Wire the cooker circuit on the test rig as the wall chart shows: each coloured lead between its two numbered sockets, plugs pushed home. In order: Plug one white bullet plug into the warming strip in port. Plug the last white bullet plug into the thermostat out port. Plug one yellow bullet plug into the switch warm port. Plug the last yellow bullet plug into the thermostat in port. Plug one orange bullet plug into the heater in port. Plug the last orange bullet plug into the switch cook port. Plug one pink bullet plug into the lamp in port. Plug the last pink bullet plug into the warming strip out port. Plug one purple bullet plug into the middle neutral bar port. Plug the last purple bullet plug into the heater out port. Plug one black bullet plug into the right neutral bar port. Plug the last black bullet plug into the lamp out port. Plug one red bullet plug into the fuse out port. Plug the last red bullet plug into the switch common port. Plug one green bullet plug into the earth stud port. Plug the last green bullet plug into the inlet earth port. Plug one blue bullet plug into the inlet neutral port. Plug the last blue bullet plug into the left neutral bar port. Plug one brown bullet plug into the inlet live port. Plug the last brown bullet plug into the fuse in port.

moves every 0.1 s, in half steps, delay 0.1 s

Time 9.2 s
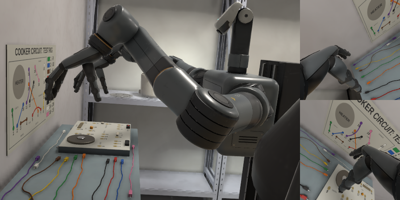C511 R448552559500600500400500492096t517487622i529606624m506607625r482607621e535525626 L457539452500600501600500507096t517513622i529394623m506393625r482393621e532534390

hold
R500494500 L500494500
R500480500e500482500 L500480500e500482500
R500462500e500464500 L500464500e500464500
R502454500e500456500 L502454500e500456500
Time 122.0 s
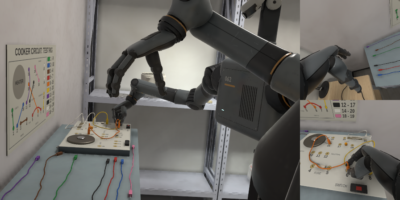C511 R471607643507582443403518514000t511538622i524554625m506545563r486543556e566563620 L498527420500600501594500535096t517513622i529394623m506393625r482393621e588523382

R500518498
R500522498500500498500
R500526498
R500526500
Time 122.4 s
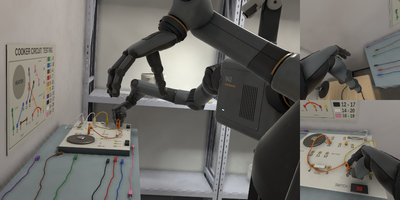C511 R471607643507582443403517514000t509539621i524552624m506545563r486543556e566563620 L498527420499600501594500535096t517513622i529394623m506393625r482393621e588523382

R502526500
R502528500
R502530500
hold
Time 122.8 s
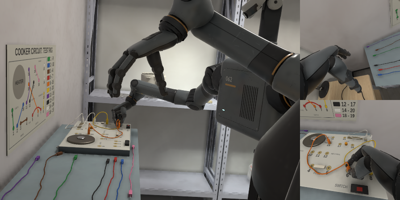C511 R470608643506582444402517514000t508539621i524552624m506545563r486543556e565563620 L499527420499600501594500535096t517513622i529394623m506393625r482393621e588523382

R502526500
R502520500
R502514502
R502510502
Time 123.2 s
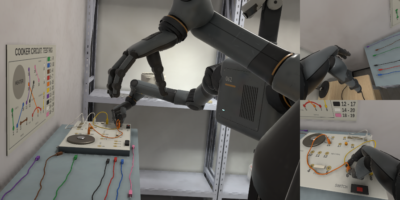C511 R470608642507582444403518514000t508539621i524551624m506545563r486543556e565563620 L499528420499600501594500535096t517513622i529394623m506393625r482393621e588523382

R502508502
hold
R502508502
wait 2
R498502502
hold
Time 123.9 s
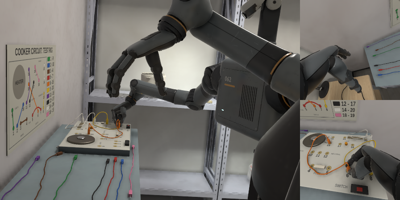C511 R470608642507582443403518514000t508539621i524551624m506545563r486543556e566563620 L498527420500600501594500535096t517513622i529394623m506393625r482393621e588523382

hold
R500502502
R500500502
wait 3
R500502502t509519493i498481490
R502504502t503507498i499493497
R504508501t500499500i500501500
